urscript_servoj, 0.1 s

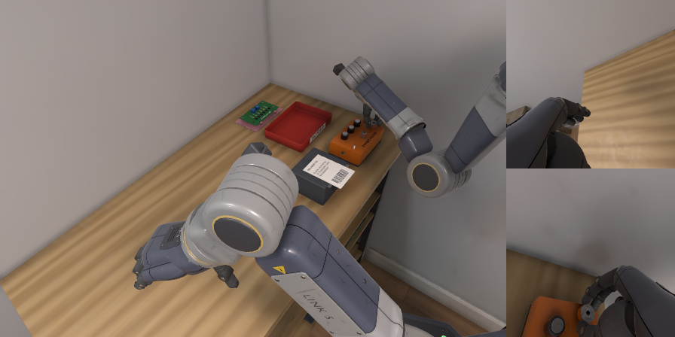R joints 8 20 39 88 -51 -100 80, 291 -517 74, 0 0 -100, -72 -70 0, 20, tips 15 30 124, 24 65 125, 6 65 125, -10 40 66, -22 39 59. L joints -4 42 -3 99 -2 -104 6, 553 154 277, 0 0 -100, -100 0 0, 96, tips 15 12 123, 21 -106 124, 4 -106 125, -13 -107 122, -28 -104 102. Torso joints 697. Base. Camera 375 325 697, 26 -66 -71, -96 -28 -9
servoj([0.1347, 0.3567, 0.6787, 1.5379, -0.8874, -1.7399, 1.3948]) # right
rq_move(202) # right
set_thumb([0.015, 0.030, 0.124]) # right
set_index([0.024, 0.065, 0.125]) # right
set_middle([0.006, 0.065, 0.125]) # right
set_ring([-0.010, 0.040, 0.066]) # right
set_little([-0.022, 0.039, 0.059]) # right
servoj([-0.0669, 0.7275, -0.0591, 1.7286, -0.0365, -1.8130, 0.1037]) # left
rq_move(0) # left
set_thumb([0.015, 0.012, 0.123]) # left
set_index([0.021, -0.106, 0.124]) # left
set_middle([0.004, -0.106, 0.125]) # left
set_ring([-0.013, -0.107, 0.122]) # left
set_little([-0.028, -0.104, 0.102]) # left
set_torso([0.697])
set_base([0.000, 0.000, 0.0000])

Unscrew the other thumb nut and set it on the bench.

servoj([0.1163, 0.2196, 0.6532, 1.6710, -0.7522, -1.6068, 1.1636]) # right
rq_move(250) # right
set_thumb([0.016, 0.044, 0.120]) # right
set_index([0.023, 0.057, 0.123]) # right
set_middle([0.005, 0.058, 0.122]) # right
set_ring([-0.010, 0.040, 0.063]) # right
set_little([-0.021, 0.039, 0.056]) # right
servoj([-0.0671, 0.7271, -0.0593, 1.7303, -0.0367, -1.8139, 0.1039]) # left
set_base([0.000, 0.000, -0.0002])
